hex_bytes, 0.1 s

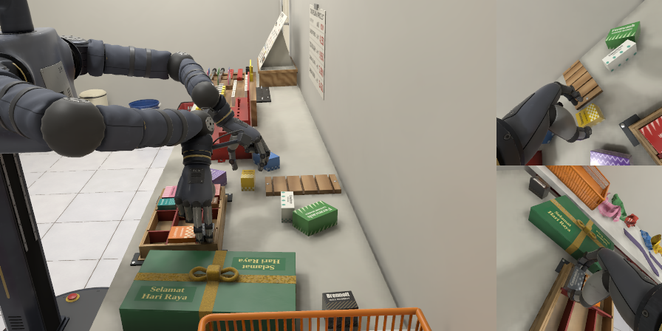R -112 484 822, -1 100 1, -1 1 -100, 43, tips 15 17 124, 25 75 125, 6 75 125, -10 43 55, -22 42 50. L -22 471 1133, 0 100 0, -100 0 7, 55, tips 15 -12 125, 24 -81 126, 6 -81 126, -10 -40 66, -22 -39 60. Base. Camera 535, -2 38 92, 100 4 0

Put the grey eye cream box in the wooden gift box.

8018007F38008008009597F375882080C85B80D8018548148008008008008008008017FE85080080080089D80080080080080080080080D800800800800800800800800800800
